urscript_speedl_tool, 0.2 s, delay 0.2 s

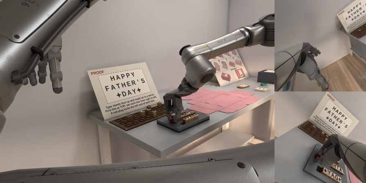R 125 327 805, -2 100 3, -60 -3 80, 1, tips 17 38 134, 18 63 135, 6 47 78, -11 44 69. L -184 84 433, 0 100 0, 68 0 -73, 104, tips 9 10 133, 25 -112 135, 6 -113 135, -11 -113 131. Base. Camera 364, -1 25 97, 100 5 0

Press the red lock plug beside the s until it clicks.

speedl(in_tool([-0.007, -0.004, 0.020, 0.00, 0.00, 0.00]), a=5) # right
rq_move(255) # right
set_thumb([0.000, 0.007, -0.003]) # right
set_index([0.004, -0.006, -0.006]) # right
set_middle([0.000, 0.000, -0.007]) # right
set_ring([0.000, 0.000, -0.005]) # right
speedl(in_tool([-0.002, 0.002, 0.000, 0.00, 0.00, 0.00]), a=5) # left
rq_move(0) # left
set_thumb([0.000, 0.000, 0.000]) # left
set_index([0.000, 0.000, 0.000]) # left
set_middle([0.000, 0.000, 0.000]) # left
set_ring([0.000, 0.000, 0.000]) # left
set_base([0.000, 0.000, 0.00])
